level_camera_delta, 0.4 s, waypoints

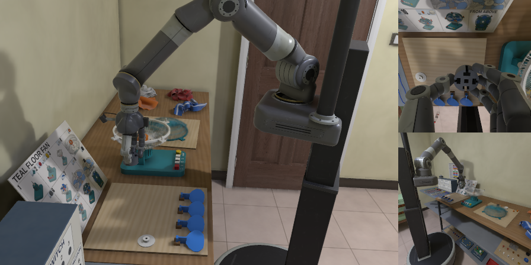R -214 609 1089, -1 100 0, 6 0 100, 48, tips 0 -33 175, 30 24 176, 0 38 179, -30 24 177. Base. Camera 805, 2 42 91, 100 -6 0

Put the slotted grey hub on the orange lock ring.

R500444638500494499485t500521494i500495499m500476495r500494498 B500500500
